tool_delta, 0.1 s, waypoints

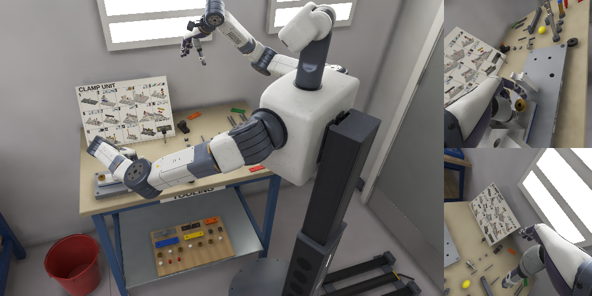R -107 553 1241, 0 100 0, -74 0 67, 96, tips 15 -12 123, 21 106 124, 4 106 125, -13 107 122, -28 104 102. L -370 953 1012, 2 100 1, -45 2 -90, 6, tips -3 -31 124, 33 -60 126, 7 -44 69, -10 -42 62, -22 -40 56. Base. Camera 1015, 1 63 77, 100 -2 0

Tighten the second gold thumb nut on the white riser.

R500500500 L500500499500500500512t513509500i488492500m500500498l501500499 B500500500
